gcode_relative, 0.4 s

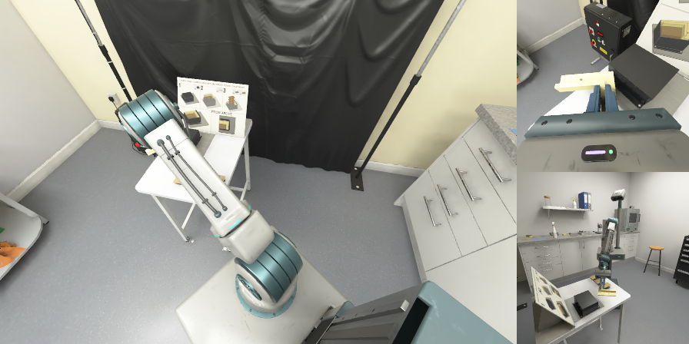R 787 -56 101, 78 -5 -62, -6 -100 0, 8. Base. Camera -20 99 760, 47 -42 -77, -67 -74 0

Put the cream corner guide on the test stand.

G91 G1 X8.2 Y-30.4 Z8.8 A0.1 B0.2 C-16.9 S0.0
